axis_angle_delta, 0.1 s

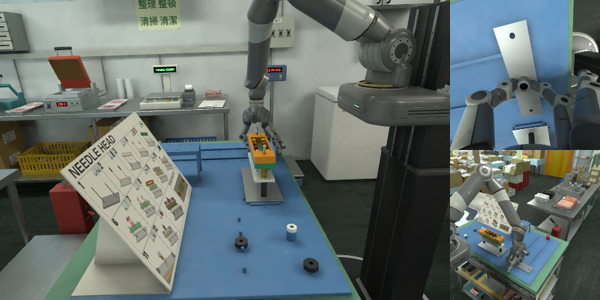R 421 -225 42, 0 0 -100, -97 25 0, 19, tips 0 -25 175, 30 108 170, 0 17 178, -30 96 176. Base. Camera 541 902 458, 1 -94 -35, -100 0 -3

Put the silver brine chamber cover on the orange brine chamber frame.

position: 0.0 0.1 1.9; rotation: -0.14 -0.54 0.83 0.1; gripper: 0.4; thumb: 0.0 1.1 -0.4; index: 0.0 -0.2 0.1; middle: 0.0 -2.0 -0.9; ring: 0.0 -0.1 0.1
base: 0.0 0.0 0.0
